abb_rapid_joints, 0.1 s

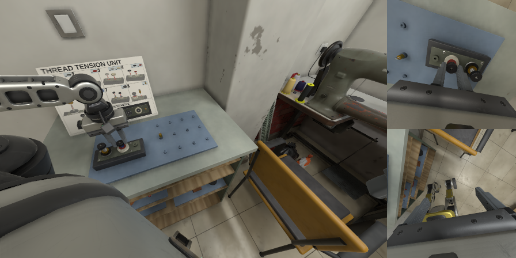R joints 131 57 -96 129 -55 98 -106, 282 -192 295, 0 0 -100, 0 -100 0, 110. L joints 67 111 -81 131 88 -75 -104, 238 427 93, 0 0 -100, -82 57 0, 25. Torso joints 434. Base. Head 30 45. Camera 111 41 460, 61 35 -71, 50 -87 0
T_ROB_R: MoveAbsJ [130.8,56.6,-95.9,129.2,-54.7,97.7,-106.1], vmax, fine, tool0;
T_ROB_R: g_MoveTo 110.0;
T_ROB_L: MoveAbsJ [66.9,110.9,-80.7,130.9,88.0,-75.4,-104.1], vmax, fine, tool0;
T_ROB_L: g_MoveTo 25.3;
Set_torso [434.2];
Set_base [0.0,0.0,0.0];
Set_head [29.9,44.9];

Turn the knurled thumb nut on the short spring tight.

T_ROB_L: MoveAbsJ [66.7,110.9,-80.5,130.9,88.0,-75.4,-106.6], vmax, fine, tool0;
T_ROB_L: g_MoveTo 12.3;
Set_base [0.0,0.1,0.0];
